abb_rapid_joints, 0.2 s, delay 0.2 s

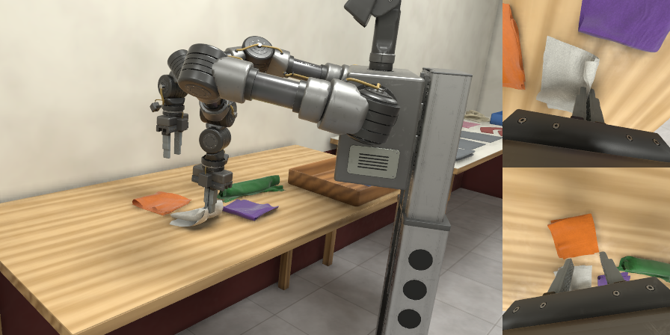R joints 106 -12 -128 45 -71 40 -20, 646 -38 964, 0 0 -100, -20 -98 0, 49. L joints 103 9 -122 106 -58 2 77, 476 88 847, 4 -1 -100, -95 32 -4, 3. Torso joints 701. Base. Camera 116 1292 1346, 19 -94 -28, -97 -22 7
T_ROB_R: MoveAbsJ [106.3,-11.5,-127.6,45.4,-70.6,39.7,-19.8], vmax, fine, tool0;
T_ROB_R: g_MoveTo 48.6;
T_ROB_L: MoveAbsJ [102.6,8.6,-121.7,106.3,-57.9,1.9,76.6], vmax, fine, tool0;
T_ROB_L: g_MoveTo 3.2;
Set_torso [701.2];
Set_base [0.0,0.0,0.0];

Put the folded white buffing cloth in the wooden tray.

T_ROB_L: MoveAbsJ [105.0,8.8,-120.1,105.4,-59.4,6.6,75.8], vmax, fine, tool0;
T_ROB_L: g_MoveTo 0.3;
